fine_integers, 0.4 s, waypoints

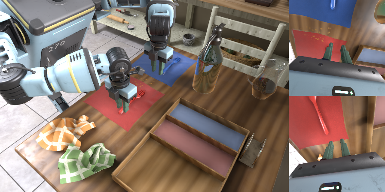R 591 -119 844, -1 -1 -100, 100 -3 -1, 23. L 585 116 870, -1 1 -100, 100 -2 -1, 26. Base. Camera 991 -496 1446, -43 56 -71, 79 61 0
59134,-11889,84442,-22506,-21912,159,2320,58520,11578,87020,-22389,-21867,5,2598,0,0,0

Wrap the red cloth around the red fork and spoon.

61378,-13231,81906,-22293,-22243,159,2319,61253,9061,82436,-22162,-22219,23,2598,7,4,1
